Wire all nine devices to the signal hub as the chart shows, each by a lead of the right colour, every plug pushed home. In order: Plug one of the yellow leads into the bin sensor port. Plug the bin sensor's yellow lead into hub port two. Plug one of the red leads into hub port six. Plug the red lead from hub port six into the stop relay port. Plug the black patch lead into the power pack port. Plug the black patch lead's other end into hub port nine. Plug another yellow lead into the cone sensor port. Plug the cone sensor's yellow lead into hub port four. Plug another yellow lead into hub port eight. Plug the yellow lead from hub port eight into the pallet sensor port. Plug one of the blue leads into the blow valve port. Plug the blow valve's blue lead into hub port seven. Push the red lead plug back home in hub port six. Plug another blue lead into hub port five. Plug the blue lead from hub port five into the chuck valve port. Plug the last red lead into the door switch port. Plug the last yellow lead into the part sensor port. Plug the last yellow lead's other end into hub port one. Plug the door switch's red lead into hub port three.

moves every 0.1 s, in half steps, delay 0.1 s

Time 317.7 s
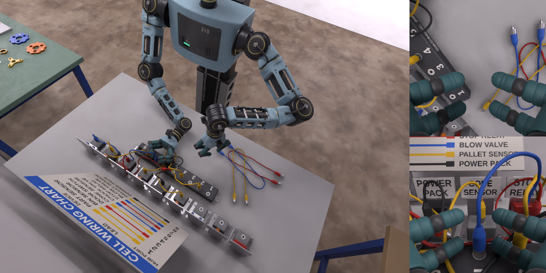C557 R461716357447500415415500553026t519479609i519522609m481523609r481476610e449682459 L521694359500600500588500547025t519521610i519479609m481479609r481520609e594650378

R528492551r500500501e487512525
R541482572503498499500m500499500r500501500e480516537
R549464579511492500500m500498500r500502500e463514545
R550444573519484501500m500497500r500503499e448508545
R543424553524474499500r500503499e432496538
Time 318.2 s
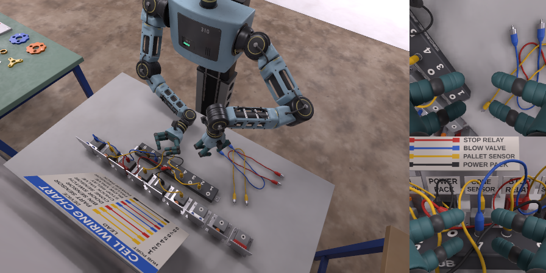C557 R468713368449504414414498551025t519479609i519521609m481523609r481476610e445684464 L521694359500600500588500547025t519521610i519479609m481479609r481520609e594650378

R535412534525462498500t500495501i500505501m500504501r500498500e420486531
R524400525521454491500t500483511i500518513m500518513r500484512e408474528
R514398523514454487500t500484513i500515513m500515513r500486513e406466528
R513420514508462486500e430470516
R516450503502472490500t500494505i500507505m500507505r500493505e460478503
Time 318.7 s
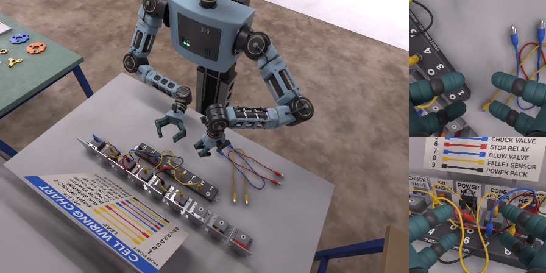C557 R474696375473520406404497527054t519464620i519534620m481535620r481465620e429682472 L521694359500600500588500547025t519521610i519479609m481479609r481520609e594650378

R515476495m500504503r500496503
hold
hold
hold
hold
R493498510t500497505i500503506m500503505r500497505 L489498506
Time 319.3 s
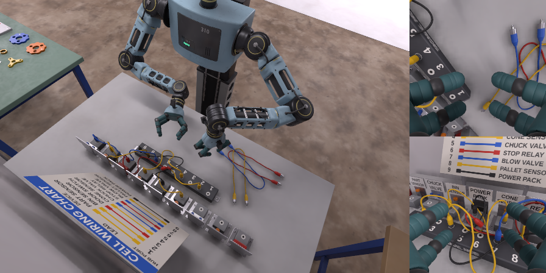C557 R477692374483521404402500518063t519460623i519539623m481540624r481460624e424679472 L521694359500600500588500547025t519521610i519479609m481479609r481520609e594650378

R484496522498498499500 L481496509503498503500
R468492539494492493500i500503505 L479492509514492513500
R451490553487486490500m500501502r500499502 L481484505529484523500
R441488558477476484500t500500501 L486482503541476532500
R437488558470468483500 L489482500547470537500
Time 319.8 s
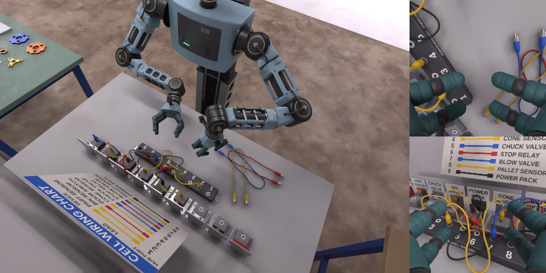C557 R473691378487519403401503514069t519457628i519543629m481543628r481457628e419677478 L518693360495600506587501550025t519521610i519479609m481479609r481520609e593651378

R439492552471462488500 L488484497548466540500
R441496551473460493500e433432580 L486488498548462540500
R445502548478460500500 L484490497546458539500
R447506547482462506500 L481494499545454538500
R452510547488464508500 L477496499541450537500
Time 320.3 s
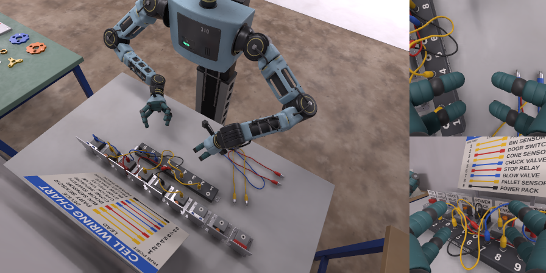C557 R461688389511500401401511489070t519457629i519543629m481543629r481457629e404665496 L514691360465588533572502569025t519521610i519479609m481479609r481520609e599650381

R454514548490466509500 L476498501539448536500
R453516550492468509500 L473500502535446534500
R450520553492470509500 L471504501534444534500e534492532
R444522557491472507500 L471506503529442534500
R441522558491476505500 L470508505527442533500
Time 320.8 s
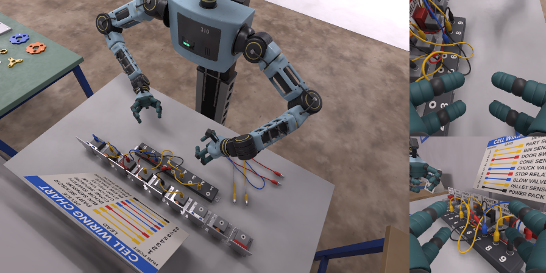C557 R452691398533494406406504466070t519457629i519543629m481543629r481457629e398654504 L508690360433565536543495590025t519521610i519479609m481479609r481520609e605650388

R449518548492482503500 L468510508523440533500
R461512536 L466512508519440532500
R476508520 L468514508514438528500
L467516510512438527500
R496502505500500500500 L469518511509440525500
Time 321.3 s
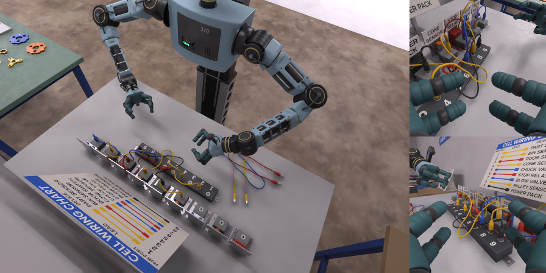C557 R443694407544491411410500456070t519457629i519543629m481543629r481457629e396648508 L501691360411544512506485599025t519521610i519479609m481479609r481520609e612649395

L469518513505442524500
L469518513501444522500
L468518515499446519500
R502498501 L470518515497446518500e479524489
L470522515495444517500e469550502
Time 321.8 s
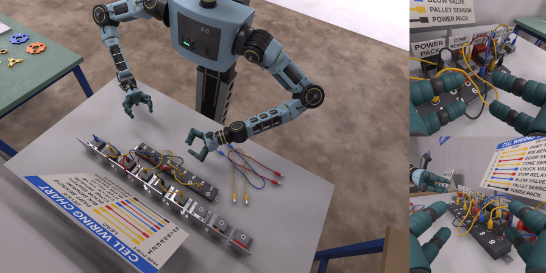C557 R443694407544491411410500456070t519457629i519543629m481543629r481457629e396647508 L494695361407529477470479593025t519521610i519479609m481479609r481520609e613654400

L468528519493440517500
L465534522490438513500
L464538524488436512500
L463538526487438510500
L467538523489450506500
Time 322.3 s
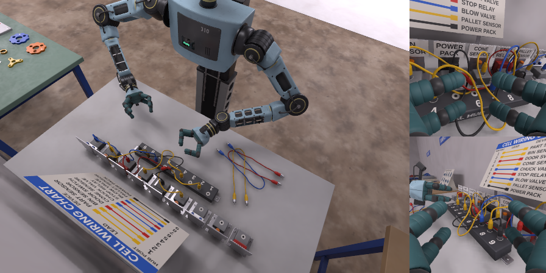C557 R443694407544491411410500456070t519457629i519543629m481543629r481457629e396647508 L488701362422517440437478575025t519521610i519479609m481479609r481520609e604670406

L473532519490464504500
L484522513
L492510508
hold
L499500502500498500500
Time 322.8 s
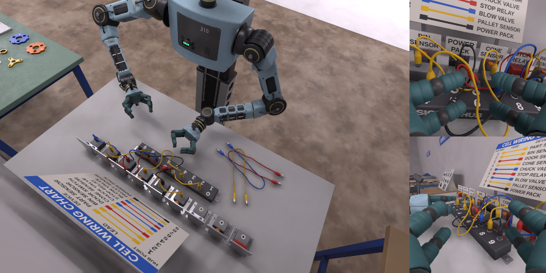C557 R442694407544491411410500456070t519457629i519543629m481543629r481457629e396647508 L484707365439511422422480559025t519521610i519479609m481479609r481520609e592683417

hold
hold
L502498501
hold
hold
L504498502
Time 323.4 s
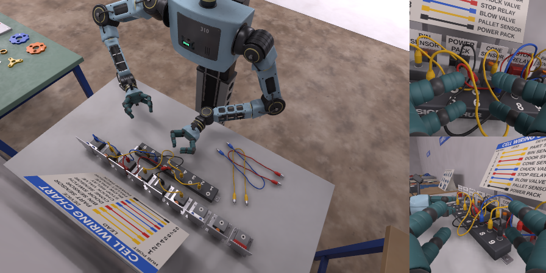C557 R442694407544491411410500456070t519457629i519543629m481543629r481457629e396647508 L484707365439511421421480558025t519521610i519479609m481479609r481520609e591683418

R503500499
hold
L502498501
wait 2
L498498495502498501500t500504500i500495501m500495501r500505501
L494500489506496500500
L487502479518486503500t500504500
L484504471531478504500
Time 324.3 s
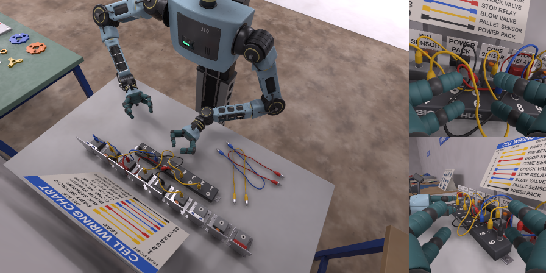C557 R443695407544491411410500456070t519457629i519543629m481543629r481457629e396648508 L483707364440511421421479557031t519524610i519477609m481477610r481523610e590683418

L483504469542468505500
L485506470550464504500
L485508470555462504500
L485510470555462504500
L484514467549466503500
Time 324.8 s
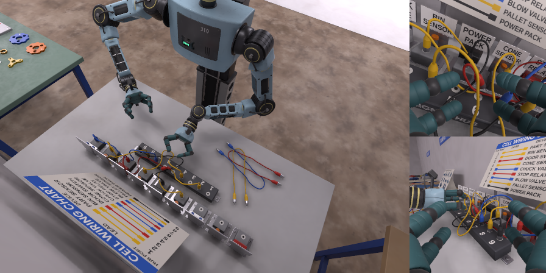C557 R443695407544491411410500456070t519457629i519543629m481543629r481457629e396648508 L480708358456532416412464532034t519525610i519475610m481475610r481525610e579688421

L480516465540472504500
R504498502 L478518460527480503500
L479520458
L481520462
L488518467
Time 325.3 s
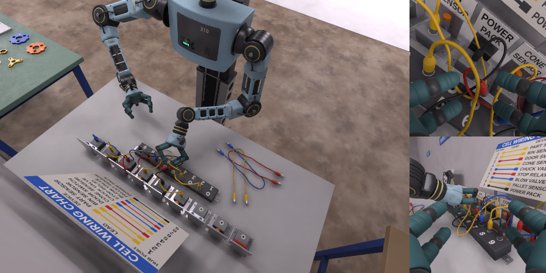C557 R443695407544491410410500456070t519457629i519543629m481543629r481457629e396648508 L476713350471552420410457505034t519525610i519475610m481475610r481525610e565691420

L492514477
L495510485
L499506493
hold
hold
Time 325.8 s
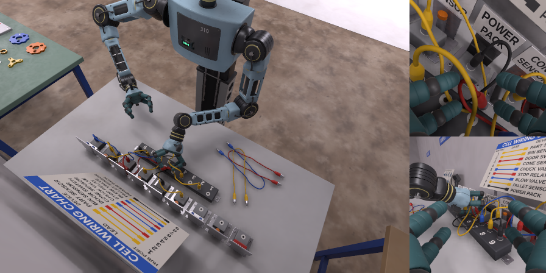C557 R443694407544491411410500456070t519457629i519543629m481543629r481457629e396648508 L474715345471553420410457504034t519525610i519475610m481475610r481526610e561691417

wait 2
L504502500
L505504498
L505506493
L504508491r500499499
L502508490
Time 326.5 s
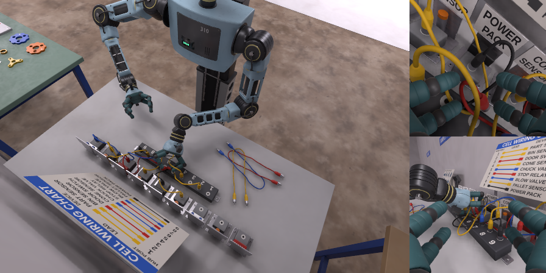C557 R443694407544491411410500456070t519457629i519543629m481543629r481457629e396648508 L474716345471553420410457504034t519525610i519475610m481475610r481526610e561691417

L500508489e499496487
L498508490
L498506490
L497504492
L496502494r500501501
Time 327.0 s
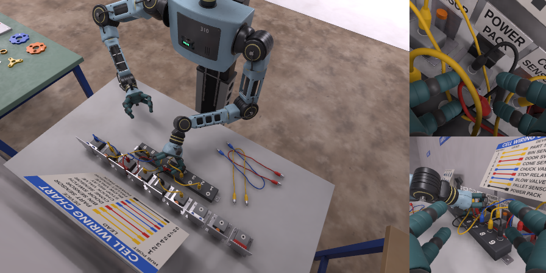C557 R443694407544491411410500456070t519457629i519543629m481543629r481457629e396647508 L474718343471553420410457505034t519525610i519475610m481475610r481525609e561690415

hold
hold
hold
hold
L499500497t500497499i500503499m500502499r500497499
L497500497t500496499i500504499m500504499r500496499
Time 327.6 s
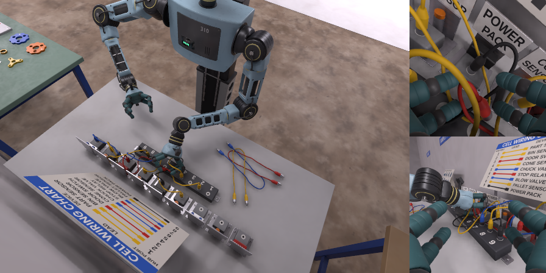C557 R443694407544491411410500456070t519457629i519543629m481543629r481457629e396647508 L473718342471553421410457505034t519525610i519475610m481475610r481525610e560690415

L495500496t500495499i500504499
L495500496t500495500i500505500m500505500r500495500
Lt500495500i500505500m500505500r500495500
Lt500495500i500505500m500505500r500495500
Lt500495500i500505500m500505500r500501500
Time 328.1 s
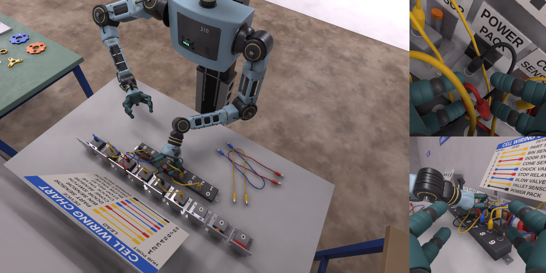C557 R443694407544491411410500456070t519457629i519543629m481543629r481457629e396647508 L472718341471553420410457505022t519519609i519480609m481480609r481521609e559690414

Lt500495500i500505500m500505500
Lt500495500i500505500m500505500
Lt500495500i500505500m500505500
L500500500t500495501i500505500m500505500
Lt500495501i500505500m500505500
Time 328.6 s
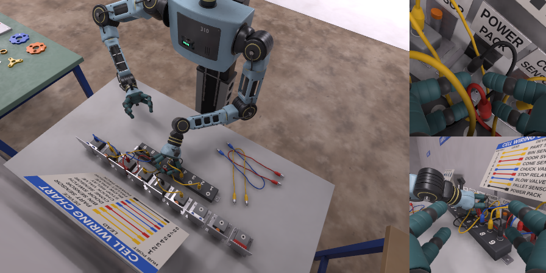C557 R443694407544491411410500456070t519457629i519543629m481543629r481457629e396647508 L472718341471553420410457505008t519511609i519486609m481486609r481523609e559690414

Lt500495500i500505500m500505500
Lt500495500i500505500m500505500
Lt500495500i500506500m500505500
Lt500495499i500506499m500506499
Lt500495499i500507498m500506499r500499499
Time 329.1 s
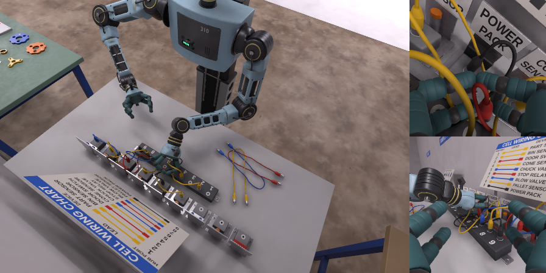C557 R443694407544491411410500456070t519457629i519543629m481543629r481457629e396647508 L472718341471553420410457505000t519505610i519491611m481492610r481524610e559690414

Li500507498m500506499r500499499
Li500508497m500500499r500501500
Lt500495496i500507494m500504497r500495498
Lt500491492i500513488m500510492r500487494
Lt500487487i500518481m500515486r500481488
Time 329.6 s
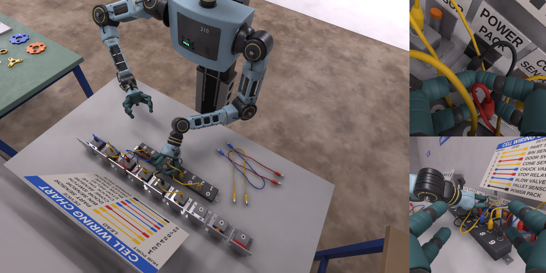C557 R443694407544491411410500456070t519457629i519543629m481543629r481457629e396647508 L472718341471553420410457505000t519504612i519493613m481496609r481526610e559690414

Li500519481m500514487r500482488
L501498498
L501496498
L499496497t500488490
L498496499
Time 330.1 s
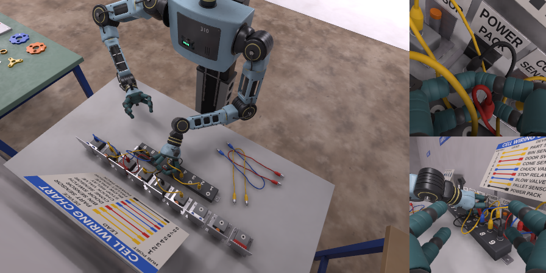C557 R443694407544491411410500456070t519457629i519543629m481543629r481457629e396647508 L472718341471553420410457505000t519502609i519493611m481499607r481523609e559690414

hold
hold
L500498500
hold
hold
hold
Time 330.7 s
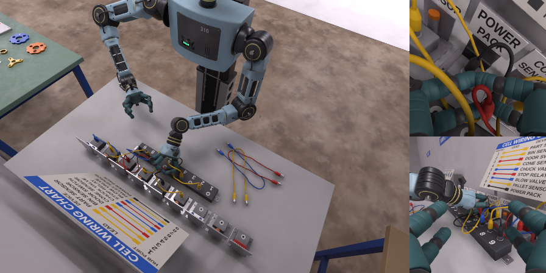C557 R443694407544491411410500456070t519457629i519543629m481543629r481457629e396647508 L471718341471553420410457505000t519502609i519493611m481499607r481523609e558690414

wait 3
L502496501
L502492501498502499500
L502486505491510496500
L501480507483520493500
L502476512473532491500
L501476513466540488500
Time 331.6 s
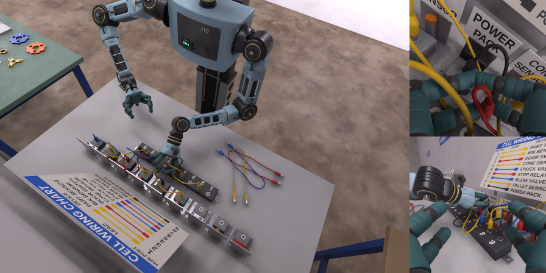C557 R443694407544491411410500456070t519457629i519543629m481543629r481457629e396647508 L471716342468550420409459510000t519502609i519493611m481499607r481523609e560690414

L500478520461546486500
L500482520457548484500
L502488525459548485500
L504492526462544486500m500513489
L506496522472534488500
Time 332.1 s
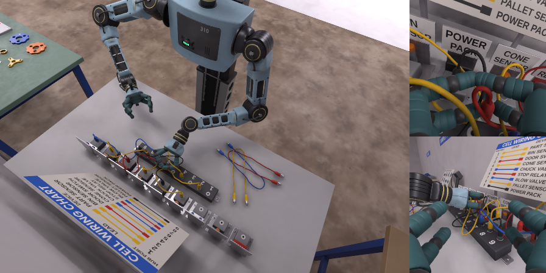C557 R443694407544491411410500456070t519457629i519543629m481543629r481457629e396647508 L470711345448534421414474545000t519502609i519493611m481499607r481523609e572688410

L506498518482522492500
hold
hold
hold
hold
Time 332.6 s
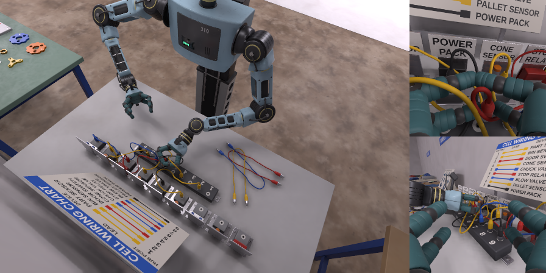C557 R443694407544491411410500456070t519457629i519543629m481543629r481457629e396647508 L470710348438527426422485560000t519502609i519493611m481499607r481523609e578685408

hold
hold
L501500503498504495500
L501504503498510490500
L499508502496518479500
L497510501496524472500
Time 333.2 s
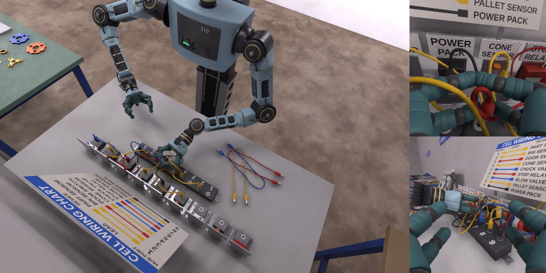C557 R443694407544491411410500456070t519457629i519543629m481543629r481457629e396647508 L470711348437528428423488563000t519502609i519493611m481499607r481523609e578685407

L500510500496522474500
L500508500498518480500
hold
hold
hold
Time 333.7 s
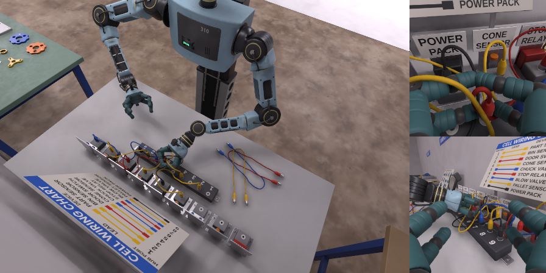C557 R443694407544491411410500456070t519457629i519543629m481543629r481457629e396647508 L470713348433536435430500572000t519502609i519493611m481499607r481523609e581681400

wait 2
L502500501
L500502500
L500504500
L500506500
L502506501
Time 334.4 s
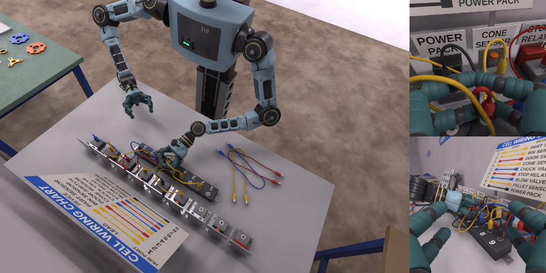C557 R443694407544491411410500456070t519457629i519543629m481543629r481457629e396647508 L470713348433537435431500572000t519502609i519493611m481499607r481523609e580680399

L501506503
L501506503
hold
hold
hold
